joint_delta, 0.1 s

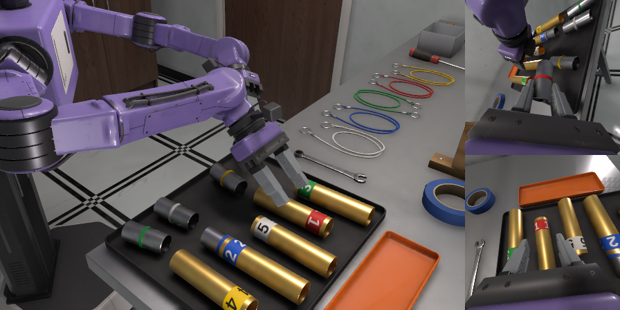R joints 128 77 48 110 21 93 61, 549 -504 69, 46 -56 -69, -78 -63 0, 55. L joints 78 -11 102 54 98 47 -114, 520 -312 89, 0 -90 -44, -52 38 -77, 35. Torso joints 596. Camera 322 -1074 553, 17 81 -56, 98 -21 0

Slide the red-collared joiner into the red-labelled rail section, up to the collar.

R471492490491492469537500 L500501500501500499500490
